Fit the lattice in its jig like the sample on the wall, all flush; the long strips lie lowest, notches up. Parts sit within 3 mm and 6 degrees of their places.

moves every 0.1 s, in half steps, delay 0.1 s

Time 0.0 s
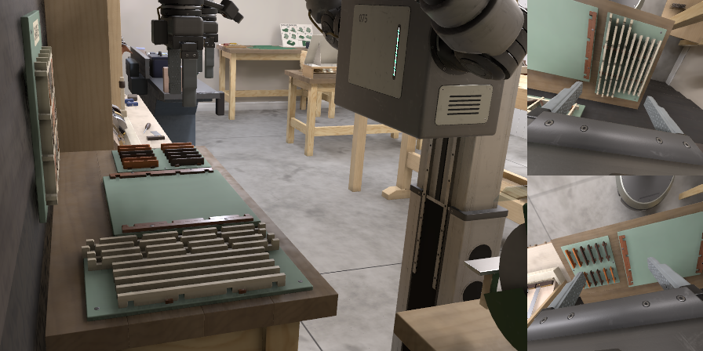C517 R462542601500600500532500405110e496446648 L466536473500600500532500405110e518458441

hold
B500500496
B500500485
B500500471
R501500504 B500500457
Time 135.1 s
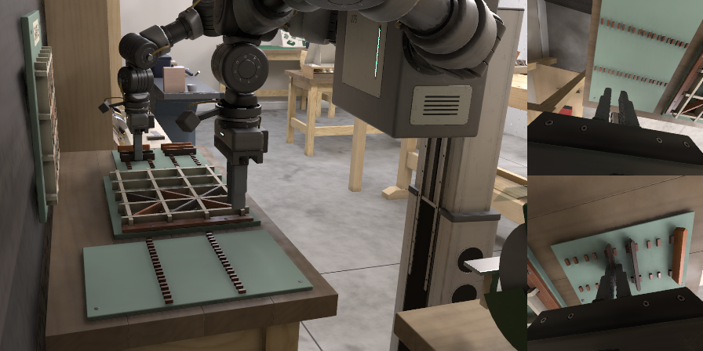C517 R415604617500600500468500595006e465505640 L489574454500600500468500595015e519483406

R499460498
R504444478502494499500
R514446442501482498500
R523464410503470497500
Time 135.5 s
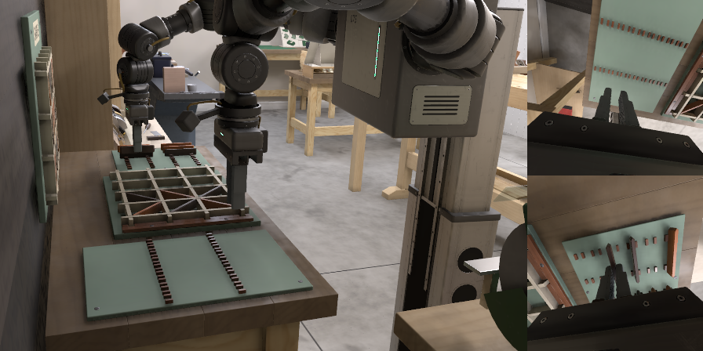C517 R416596614500600500465500594006e465501641 L489574455500600500468500595015e519483406

R525482390503462497500
R526494384503460495500
R525500382503460495500e477488409
R527500383503460495500e480488406
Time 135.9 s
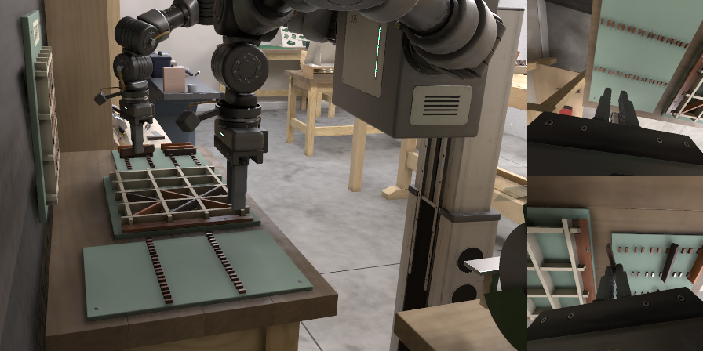C517 R421593593502600502443499582006e461498630 L489574454500600500468500595015e519483406

R527500381503460497500
R527500383503460497500
R526500384503460497500
R523500391503462497500
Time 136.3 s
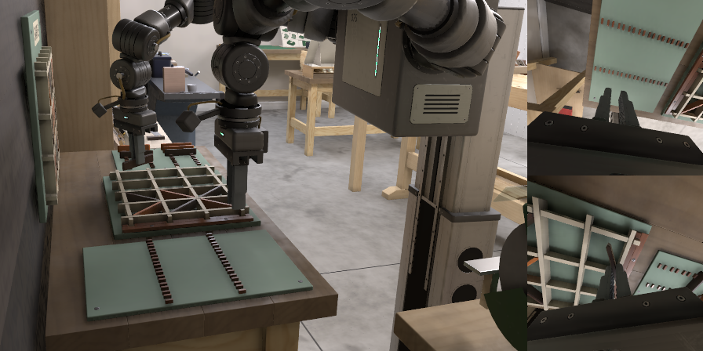C517 R426593569504600506422499563006e458496610 L489574454500600500468500595015e519483406

R522504399501466498500
R518508420501476498500
R513514446499486498500
R507516469
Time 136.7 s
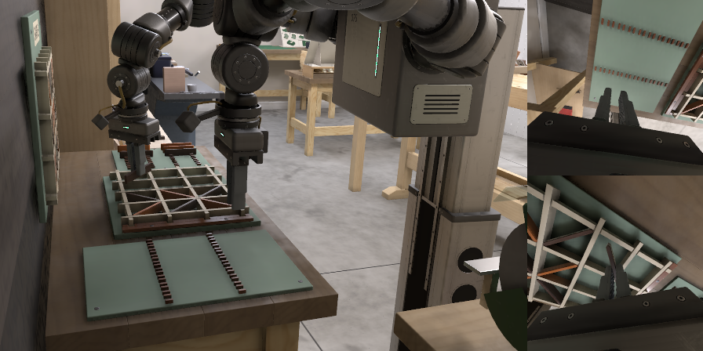C517 R430594551504600508411500546006e458497592 L489574454500600500468500595015e519483406

hold
hold
hold
hold
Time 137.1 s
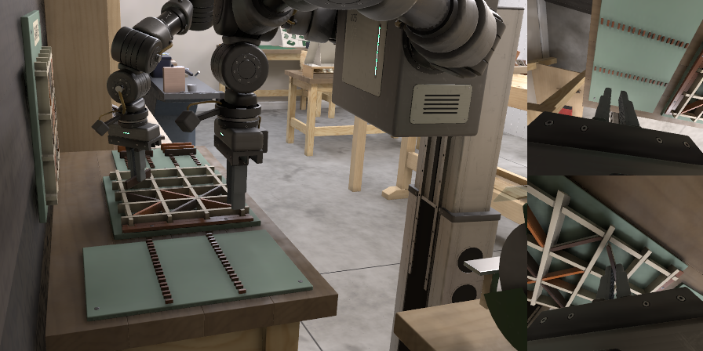C517 R430596548504600508410500544006e459499588 L489574454500600500468500595015e519483406

R502502499
R500508500
R500512500
R499512498
R499516498497500503500
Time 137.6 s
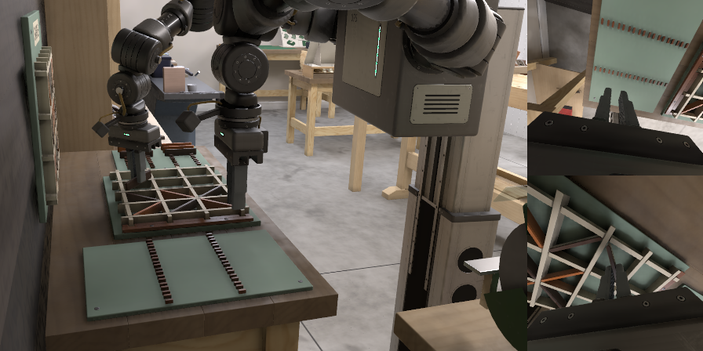C517 R430597548504600508410500545006e459500588 L489574454500600500468500595015e519483406

R500522500491500505500
R501524502487502506500
R501520502487502506500
R501512502493500504500
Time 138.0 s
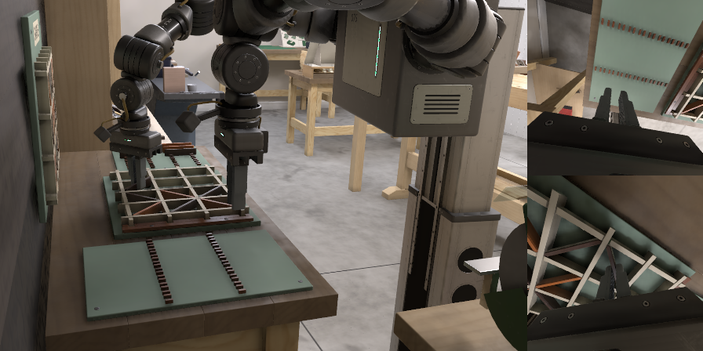C517 R430601548502600503411500545006e458502592 L489574454500600500468500595015e519483406

hold
hold
hold
hold
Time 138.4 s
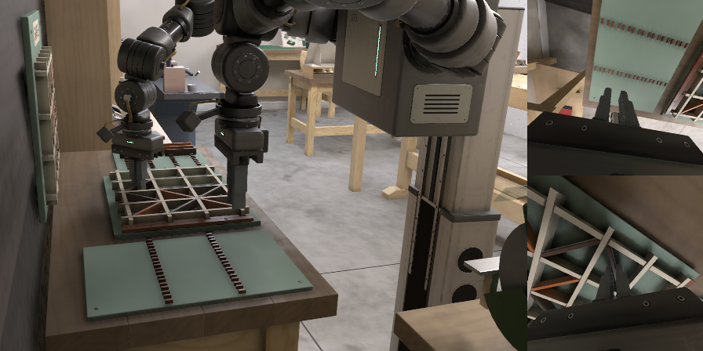C517 R430602548500600500411500545006e458503595 L489574454500600500468500595015e519483406

R500502500500500500512
hold
hold
hold
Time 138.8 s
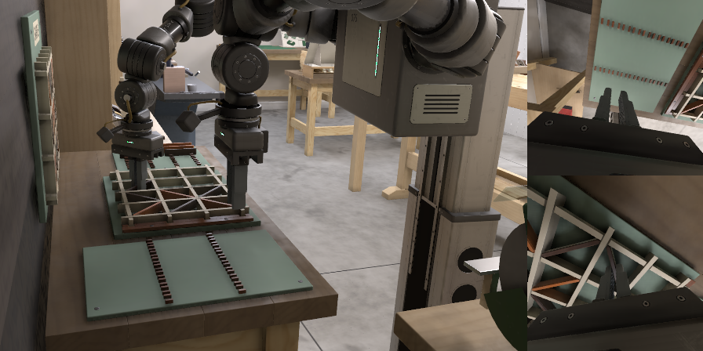C517 R430602548500600500411500545006e458503594 L489574454500600500468500595015e519483406

hold
hold
R501486504
R502462508
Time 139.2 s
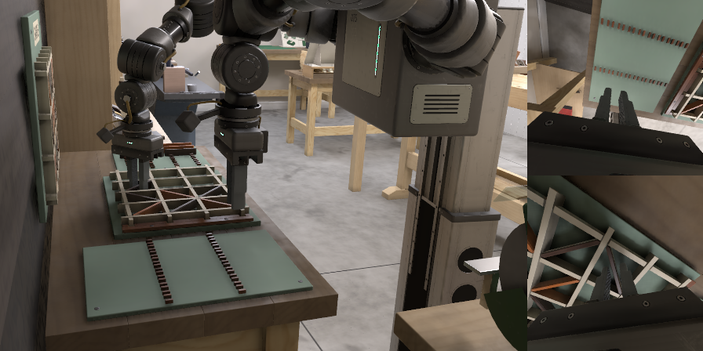C517 R430602548500600500411500545018e458503594 L489574454500600500468500595015e519483406

R503452532500506500500
R506462569500514500500
R510480602500522500500
R510492616499528498500
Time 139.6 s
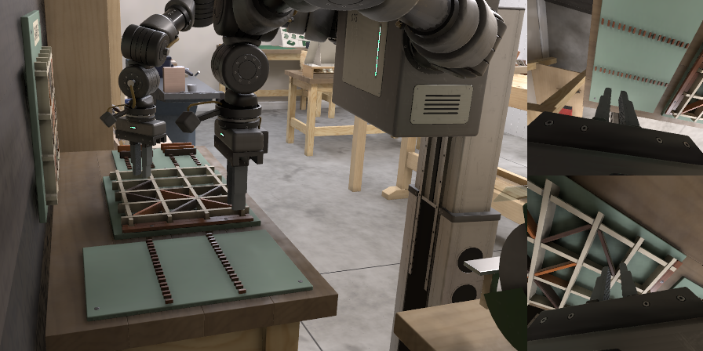C517 R431595557499600500414499550018e458498602 L489574454500600500468500595015e519483406

R511498620499530498500e514492609
R511500620500530500500e520492609
R512498617500530500500
R513500619500530500500
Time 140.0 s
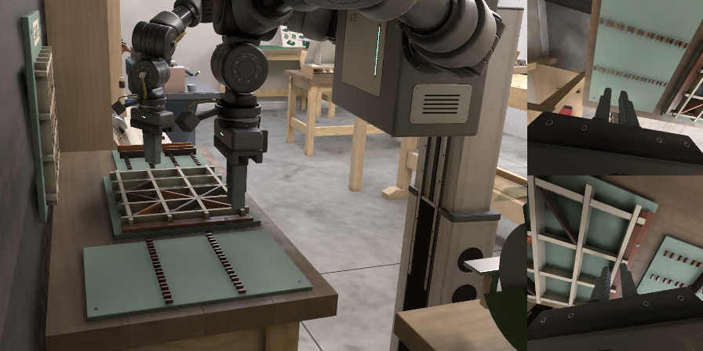C517 R433594580500600500425500567018e460496624 L489574455500600500468500595015e519483406

R514500621502530499500
R513500619502530499500
R510500618500530500500
R510500618499530498500
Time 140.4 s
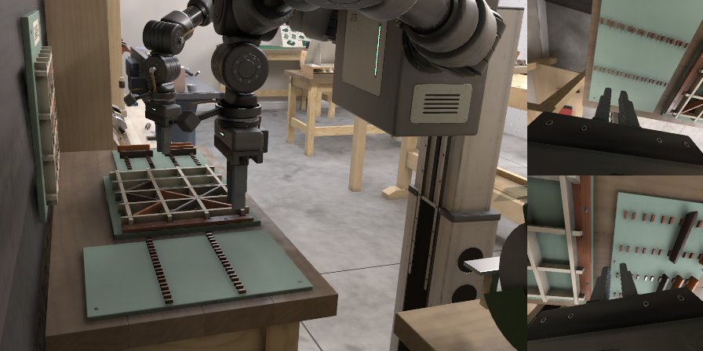C517 R436594604500600500441500581018e467496645 L489574455500600500468500595015e519483406

R511500620500530500500e551502579
R512500617500528500500e554498574
R513502611500526500500
R510504602502524499500
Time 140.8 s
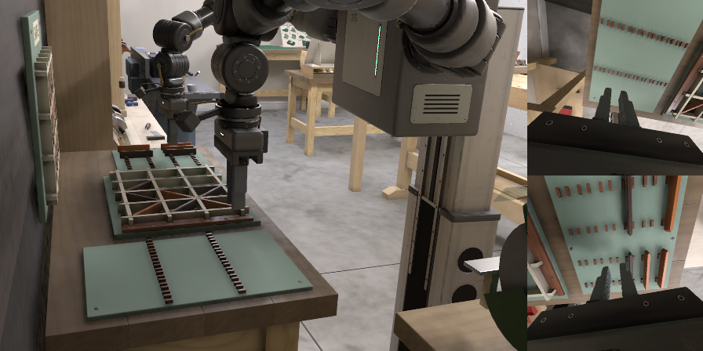C517 R438594628500600500458500591018e478497662 L489574454500600500468500595015e519483406

R507512579502518499500
R505520553e523522527
R504520526e513522517
R502512512e507516508
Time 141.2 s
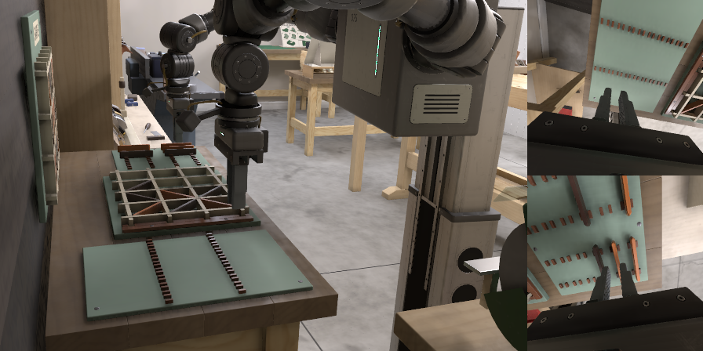C517 R440597642500600500468500595018e485499670 L489574455500600500468500595015e519483406

hold
hold
hold
R499500498500502500500
hold
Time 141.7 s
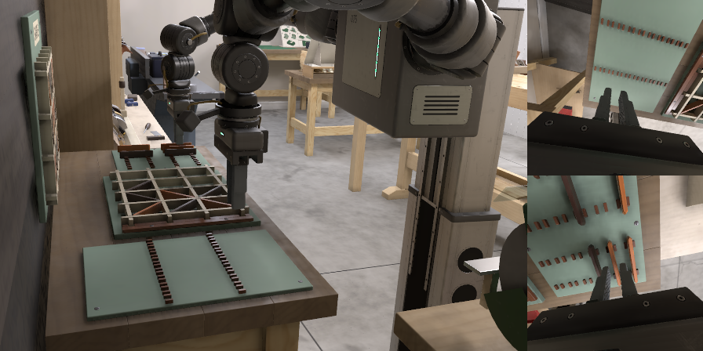C517 R440598643500600500468500595018e486502671 L489574454500600500468500595015e519483406

R499510498
R499528498
R500534500
R500526500
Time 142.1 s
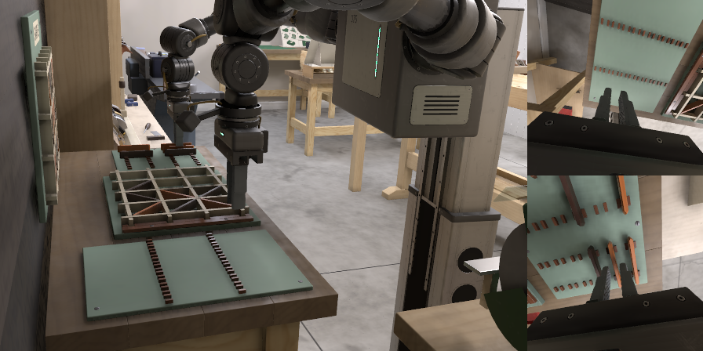C517 R440600642500600500469500595018e485503671 L489574454500600500468500595015e519483406

R500512500
hold
hold
R500500500500500500482
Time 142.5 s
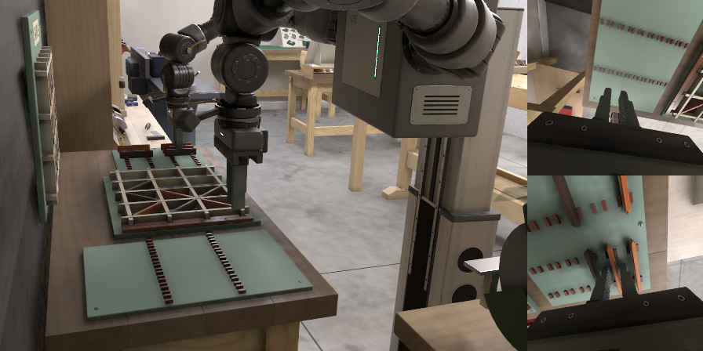C517 R439604642500600500469500595018e485504670 L489574454500600500468500595015e519483406

hold
R500500500
hold
hold
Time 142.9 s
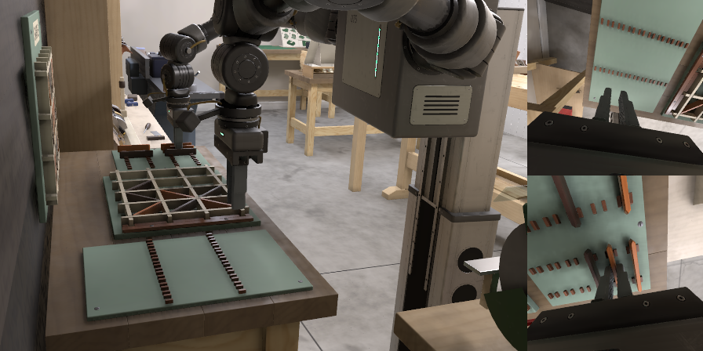C517 R439604642500600500469500595006e485505670 L489574454500600500468500595015e519483406

hold
R500496500
R500474500
R500452494500502500500
R504444465499508498500
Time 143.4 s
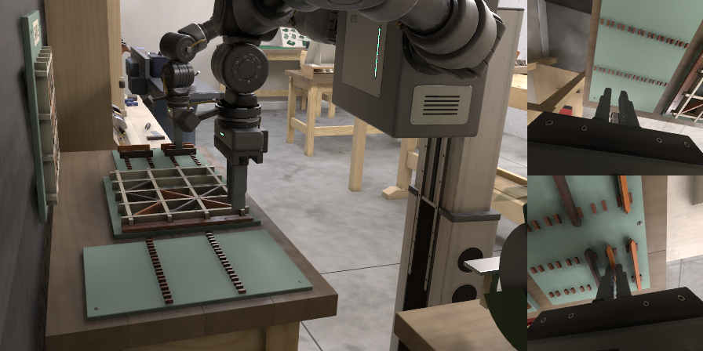C517 R440602642500600500469500595006e485504670 L489574454500600500468500595015e519483406

R509452433499516498500
R509472403501524496500
R511490390501528496500e452490444
R511500384501530496500e447494436
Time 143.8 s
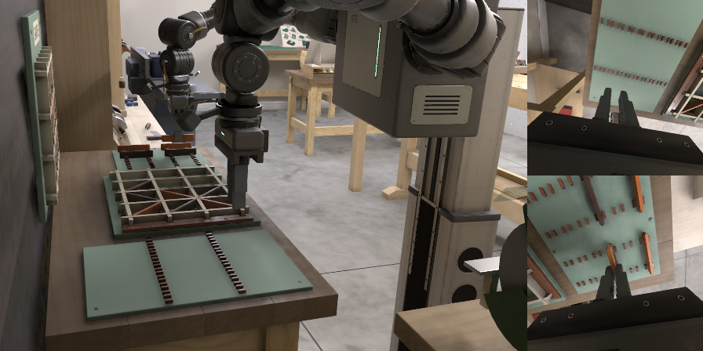C517 R441593631501600500478500598006e482500667 L490574455500600500468500595015e519483406

R512500386499530496500e451498433
R513500385499532496500
R513500385499532496500
R512498386499530496500
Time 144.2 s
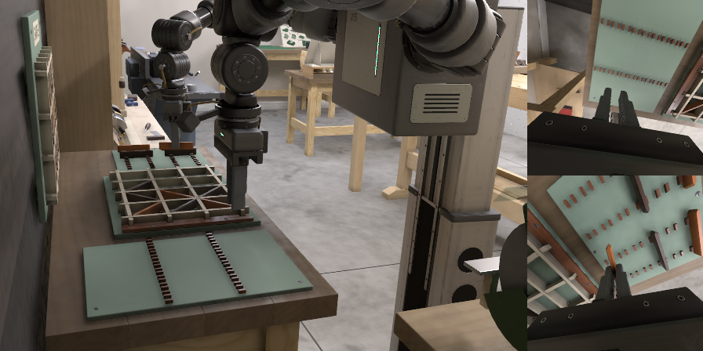C517 R443593608504600500499500600006e472499654 L489574454500600500468500595015e519483406

R512500386499530496500
R511500384499532496500
R513500383499532496500e466494408
R511500384499530496500e471484402
